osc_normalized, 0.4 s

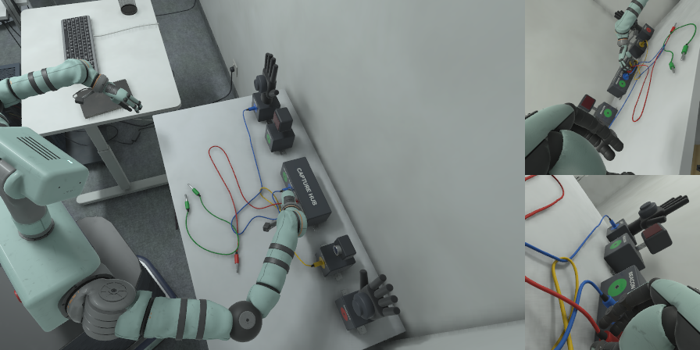R 688 -258 845, 29 4 -96, 63 75 22, 15, tips 13 27 104, 19 53 106, 3 56 105. L 486 343 928, 30 -23 -93, -45 82 -35, 24, tips 13 -21 104, 18 -57 105, 3 -58 106. Base. Camera 236 -502 1872, 39 32 -86, 74 -67 8

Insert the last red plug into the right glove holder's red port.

[-0.111, 0.016, 0.153, -0.003, 0.006, -0.042, 0.43, 0.002, 0.001, 0.002, -0.008, -0.007, -0.001, 0.000, 0.000, 0.000, -0.002, -0.001, 0.002, 0.000, 0.000, 0.000, 0.40, 0.000, 0.000, 0.000, 0.000, 0.000, 0.000, 0.000, 0.000, 0.000, 0.000, 0.000, 0.000]
